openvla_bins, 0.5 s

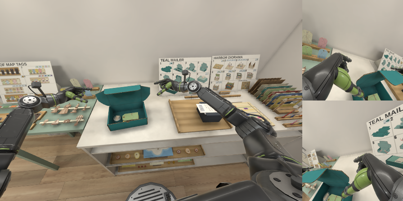R 38 -79 645, -91 37 19, -13 -68 72, 71, tips 15 -12 123, 15 104 124, 6 44 75, -10 40 66, -21 39 60. L -371 -34 592, 90 15 42, 22 67 -71, 71, tips 15 12 123, 15 -103 125, 6 -43 74, -10 -40 66, -22 -39 60. Base. Camera 1405, 0 -73 -69

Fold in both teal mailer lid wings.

108 126 131 128 122 124 141 128 138 129 128 116 129 128 128 128 128 128 128 128 128 128 146 129 126 128 123 121 126 128 114 130 128 139 130 128 128 128 128 128 128 128 128 128 128 128 128
